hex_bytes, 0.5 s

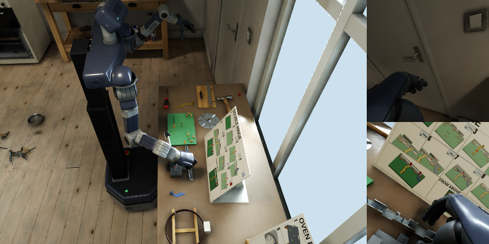R 12 1148 759, -1 99 14, 100 -1 10, 35, tips 15 22 124, 23 71 125, 6 72 125, -10 40 66, -21 39 60. L 33 904 1635, 31 93 -17, -73 12 -68, 96, tips 15 12 123, 21 -106 124, 4 -106 125, -13 -107 122, -28 -104 102. Base. Camera 2077, 0 74 68, 100 0 0

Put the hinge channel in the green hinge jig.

8C09119DD80F7FD7CAA3D800800800800800800800800800800800800800800800800800800800800800000800800800800800800800800800800800800800800800800800800
